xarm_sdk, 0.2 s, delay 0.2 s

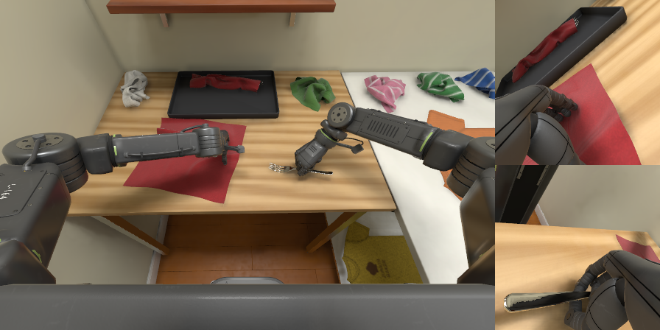R 466 -182 859, 0 0 -100, -54 84 0, 0, tips 15 33 90, 17 42 91, 6 38 54, -8 35 48, -18 35 44. L 549 73 861, 3 -7 -100, -100 -1 -3, 81, tips 13 6 103, 18 -88 104, 3 -88 105, -10 -89 102, -23 -86 87. Base. Head 0 57. Camera 123 0 1437, 54 0 -84, 0 -100 0
right.set_servo_cartesian([465.6, -182.5, 859.2, -180.0, 0.0, -147.4])
right.set_gripper_position(0)
right.move_thumb(14.8, 33.1, 90.2)
right.move_index(16.8, 41.6, 91.0)
right.move_middle(5.7, 37.5, 54.3)
right.move_ring(-8.1, 35.2, 48.3)
right.move_little(-18.0, 34.6, 43.9)
left.set_servo_cartesian([548.8, 73.2, 861.3, -178.5, -3.9, -89.6])
left.set_gripper_position(850)
left.move_thumb(12.7, 6.2, 103.2)
left.move_index(18.0, -88.4, 104.5)
left.move_middle(3.2, -88.4, 105.1)
left.move_ring(-10.4, -88.6, 102.3)
left.move_little(-23.3, -86.2, 86.7)
base.move(0.0, 0.0, 0.0)
head.move(0.0, 57.2)

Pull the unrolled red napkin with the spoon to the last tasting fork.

right.set_servo_cartesian([466.2, -182.6, 859.0, -180.0, 0.0, -147.4])
right.move_thumb(15.6, 36.6, 88.7)
right.move_index(17.1, 38.0, 88.9)
right.move_middle(5.7, 37.7, 54.9)
right.move_ring(-8.2, 35.3, 48.8)
right.move_little(-18.2, 34.7, 44.4)
left.set_servo_cartesian([546.7, 53.2, 858.4, -179.2, -4.2, -87.0])
left.set_gripper_position(847)
left.move_thumb(12.8, 4.3, 104.0)
left.move_index(17.9, -89.0, 104.1)
left.move_middle(3.9, -87.4, 105.9)
left.move_little(-23.5, -87.6, 86.4)
base.move(0.1, 0.1, 0.0)
